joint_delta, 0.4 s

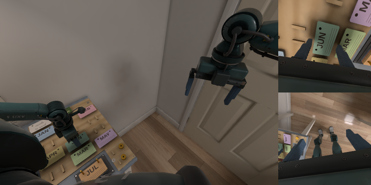R joints 97 25 -86 93 -84 97 -111, 463 -74 336, 0 0 -100, 0 -100 0, 110. L joints 23 85 -65 112 -113 54 4, 286 422 43, 0 0 -100, -49 -87 0, 65. Torso joints 501. Base. Head 20 43. Camera 107 28 629, 69 25 -68, 34 -94 0

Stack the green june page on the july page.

L489470492467479485501500 B500500500 E499500
